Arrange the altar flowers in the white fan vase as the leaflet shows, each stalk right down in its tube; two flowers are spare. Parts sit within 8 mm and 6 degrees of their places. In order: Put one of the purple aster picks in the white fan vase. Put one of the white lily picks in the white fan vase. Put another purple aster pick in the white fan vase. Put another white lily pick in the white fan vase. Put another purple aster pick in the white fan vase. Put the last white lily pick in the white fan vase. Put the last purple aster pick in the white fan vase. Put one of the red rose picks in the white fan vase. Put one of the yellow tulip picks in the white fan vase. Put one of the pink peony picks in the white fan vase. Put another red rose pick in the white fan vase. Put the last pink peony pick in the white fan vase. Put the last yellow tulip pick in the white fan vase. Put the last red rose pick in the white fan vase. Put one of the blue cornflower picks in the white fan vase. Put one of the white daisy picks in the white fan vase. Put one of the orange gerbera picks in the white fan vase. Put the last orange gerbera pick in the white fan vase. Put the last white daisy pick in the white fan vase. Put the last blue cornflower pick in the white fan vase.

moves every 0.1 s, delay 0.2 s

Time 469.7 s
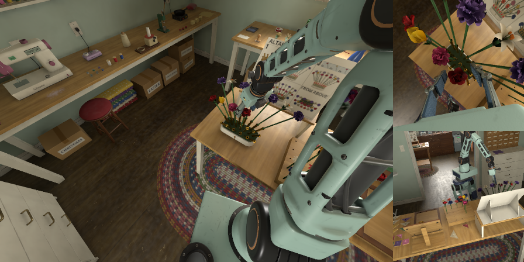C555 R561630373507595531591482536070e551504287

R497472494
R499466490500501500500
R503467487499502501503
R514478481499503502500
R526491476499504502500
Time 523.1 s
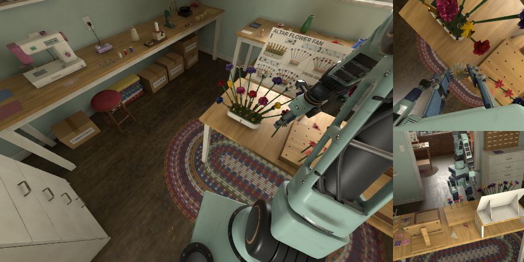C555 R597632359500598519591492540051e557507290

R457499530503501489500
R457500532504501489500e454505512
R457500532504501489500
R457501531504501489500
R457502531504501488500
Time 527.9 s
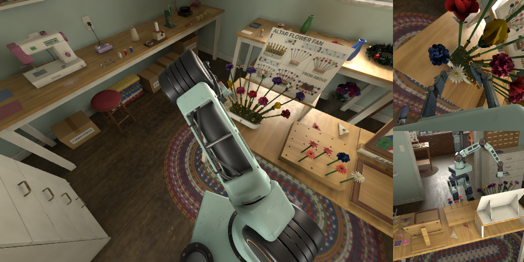C555 R547653409553578534572438530070e495546316

R494478482500503503500
R504482475500504504503
R516489467500506506503
R526495461500507508500
R531498459500508508500
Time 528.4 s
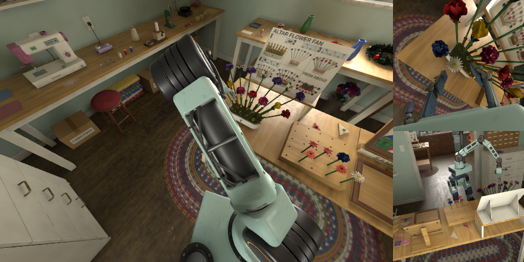C555 R546643399550580532577442527073e497533307

R532499459499508508500e523475489
R531499459499508508500
R532499459500508508500
R532498459500508508500
R532498459500508508500
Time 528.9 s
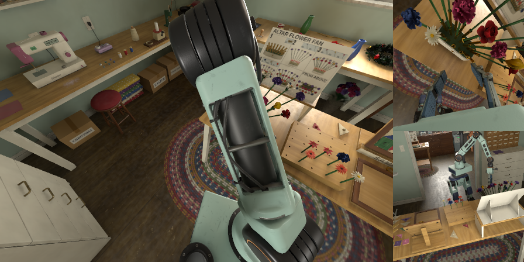C555 R563642376541588525588455514073e511518300

R533499461500508508500
R536499463499508509500
R539499469499508509500
R543499474500508508500
R545499478500508508500
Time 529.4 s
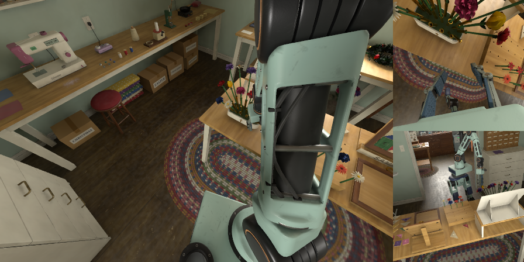C555 R582641355530593520595469501073e535507293

R548499479500508509500
R549498481500508508500
R549498481500508508500
R548499481500508508500
R549499481501508508500
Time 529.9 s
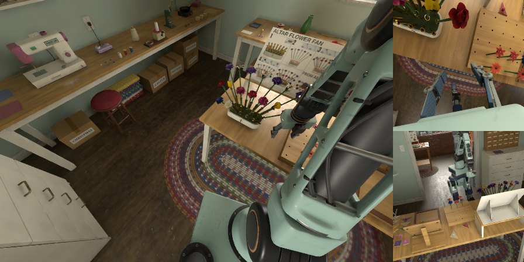C555 R608640344518597517598484486073e559507289

R549499481501508508500
R547500481501508508500e532513500
R539502484500507507500
R532505488500506505500
R520507492
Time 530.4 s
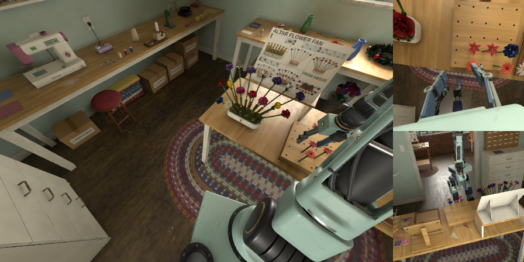C555 R634640333505599516596500471073e578513288

R509507496500501501500
R502504499500501500500
R500503500
hold
hold
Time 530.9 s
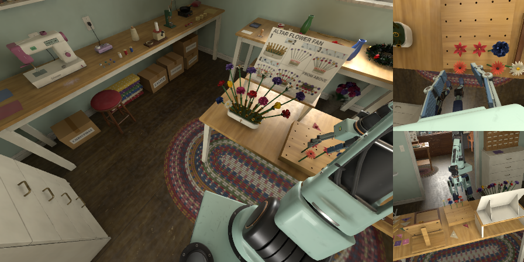C555 R642643330501599516594504467073e583516288

hold
R500503500
R500507500
R500515499
R500521499
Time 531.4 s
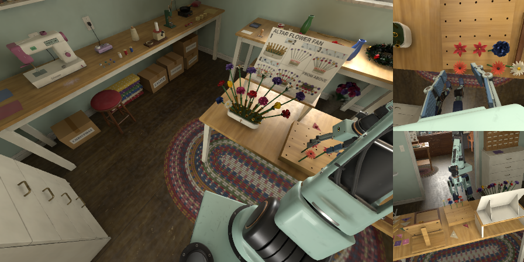C555 R642645330502599516594504467073e584516289

R499524500
R499524500
R499520500
R500515500
R500509500
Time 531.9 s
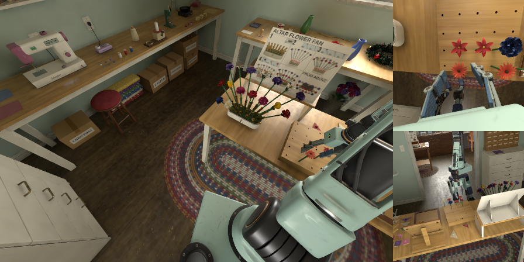C555 R641657330501599516594504467073e589522292

R500504500
hold
R500501500
R500500500500500500471
R500500500
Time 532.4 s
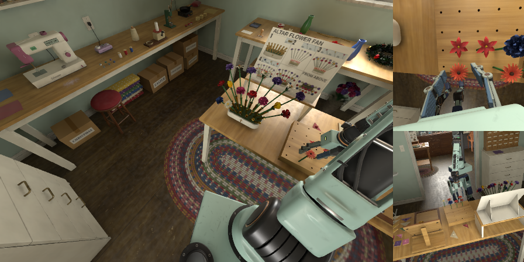C555 R641660330502599516594504467073e591523292

hold
hold
hold
hold
hold
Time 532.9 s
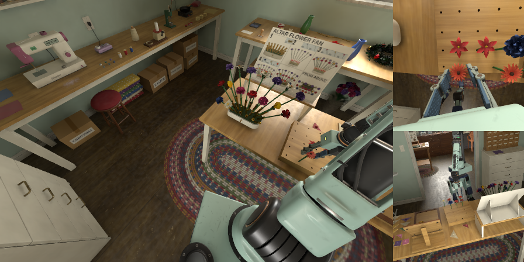C555 R641660330502599516594504467050e591523292

R500500500500500500493
R500500500500500500504
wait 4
R500498500
R500495500
R500488500
R501479500500499500500
R501467500500498500500
R501459501500497500500
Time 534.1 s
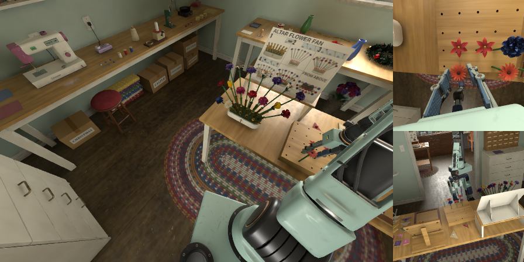C555 R641654330502599516594504467050e588521290

R498457503500496499500
R492460507501495498500
R480472514501494497500
R469483521502493495500
R461492526502492493500
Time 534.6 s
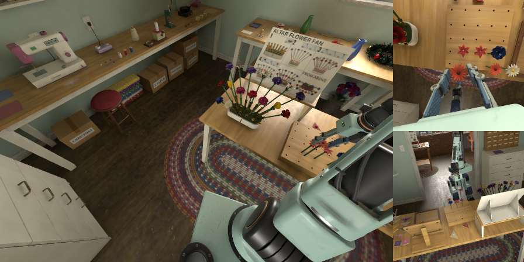C555 R637633334503598518597501476050e576510284

R457496527502491493500
R455498529503491493500
R455498529503492492500
R455498529503492492500
R455499529504491493500
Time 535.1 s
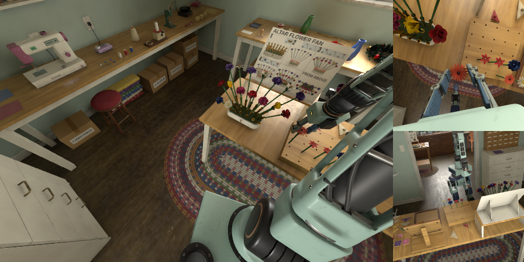C555 R614631349514596524599488491050e561504283

R456500529504491493500
R455500528503491492500
R455499528503491492500
R455500529503491491500
R456501528503491491500
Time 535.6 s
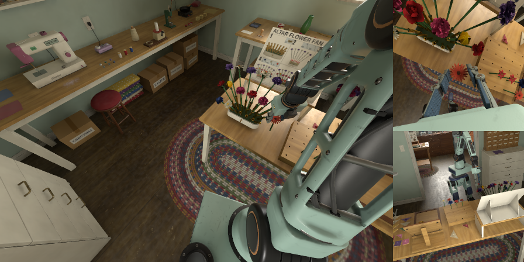C555 R589630364524591533596473506050e545504286

R455501529504491492500
R455501529504491492500
R455501529503491491500
R458503529503491491500
R463505527504492492500
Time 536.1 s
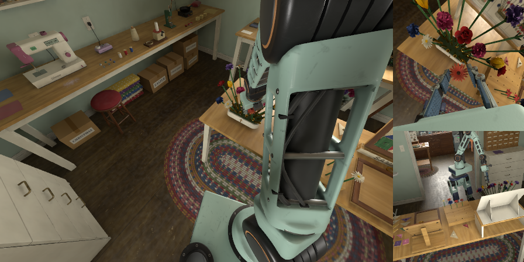C555 R564631380531585543588457520050e521509292

R474510523503493494500
R487513518502495496500
R497513511
R502509506
R502505502
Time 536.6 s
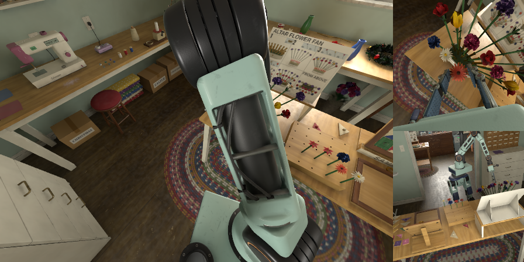C555 R552636391535579550581448527050e505519298

R501502501
hold
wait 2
R501501500
R501503501
R502506503499500500500
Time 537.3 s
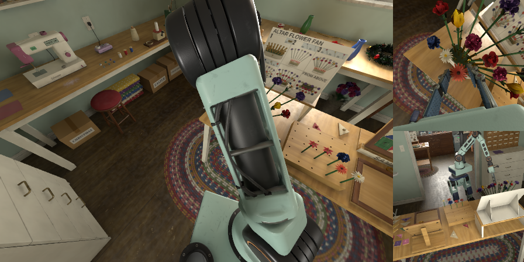C555 R553638392534579550581448527050e506520300

R503508504
R505510504499501500500
R505510504
R506512505
R507514506
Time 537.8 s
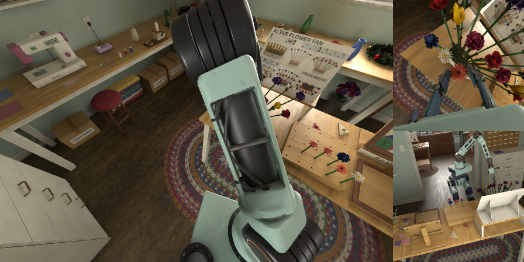C555 R555642394535580549581448527050e507523304

R508516506
R508516507
R507513506
R505510504
R503506502
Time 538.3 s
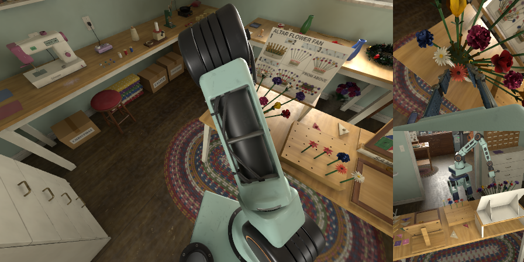C555 R558650397535580549581448527050e508528310

R503505502
hold
hold
R503505502500500500518
hold
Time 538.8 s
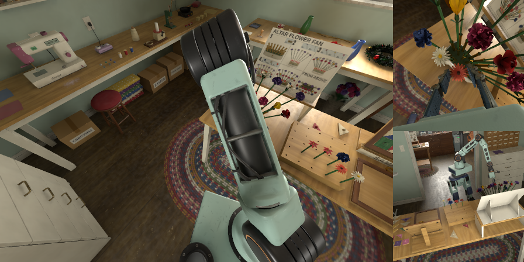C555 R559651399535580549581448527050e509530313

hold
hold
hold
hold
hold
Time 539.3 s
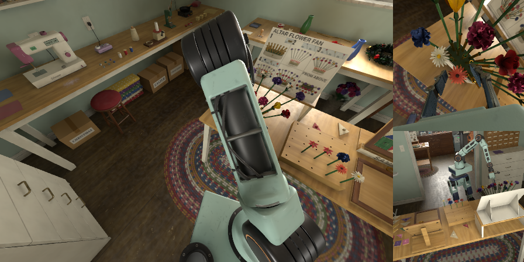C555 R560652399535580549581448527068e508531313

R498497498
R496493496
R493485492
R493478487500500501500
R499478479499500502500
R509482471498501503504
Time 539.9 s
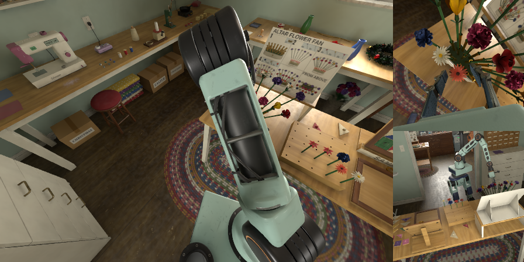C555 R557647396535580549581448527068e508525307

R520489465497502504500
R529495462496502505500
R534499461496501506500
R535500460496502506500
R533500460496502505500
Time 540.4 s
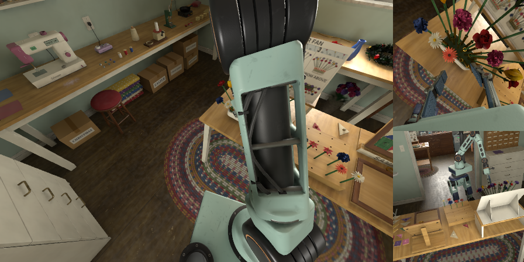C555 R567640378530584545585455527072e525511297

R531500462497502505500
R530500465497502505500
R528500468497501505500
R525499470497501505500
R525499471497502504500e533495477
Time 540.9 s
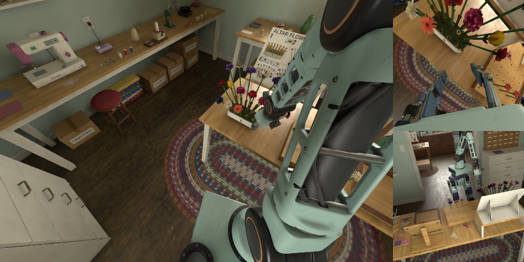C555 R583641359524589539590464527072e544505289

R525500473497502504500e527497479
R526501473497502505500e528499479
R531500474497501505500e528501479
R535500475497501504500
R541500477497502505500
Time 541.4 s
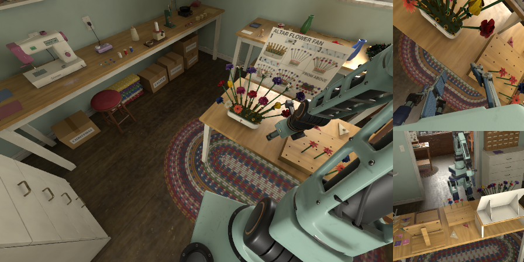C555 R599640342517593533593474526072e566503274

R546500479497502505500
R550500479497502505500
R549500480497502505500
R549500480497502505500
R550500480496502505500
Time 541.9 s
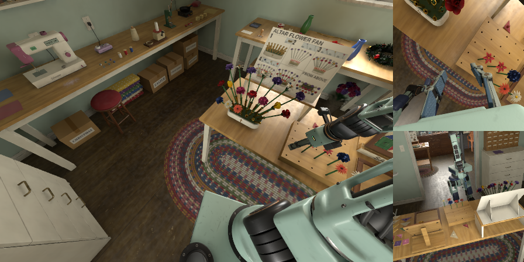C555 R623640330508596528596485524072e583507266

R550500480496502505500
R550500481497502505500
R550500480497503505500
R548500480497502505500
R541503484497501504500
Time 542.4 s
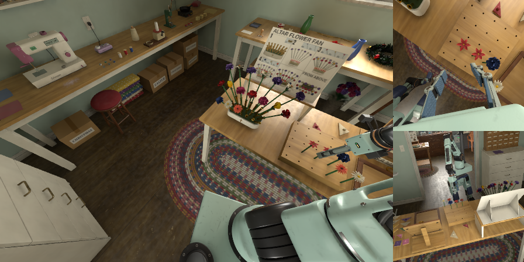C555 R651640319499598521598497521072e599518263

R533506487497502503500
R521507492
R510507496
R504505498
R501503500
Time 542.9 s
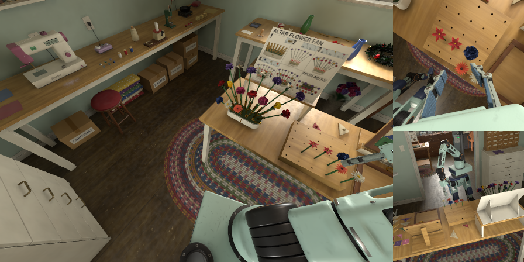C555 R669642312492598517598505519072e609528263

R500501501500500500500
hold
hold
R499503500
R499507499
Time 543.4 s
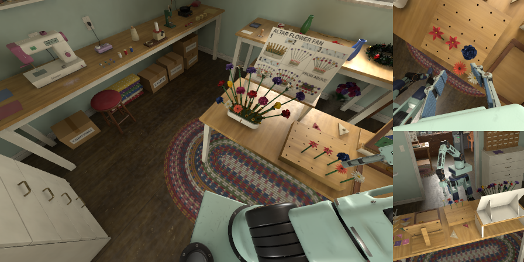C555 R669643312492598517598504519072e610528263

R500515499
R500521499
R499524500
R499524500
R499520500
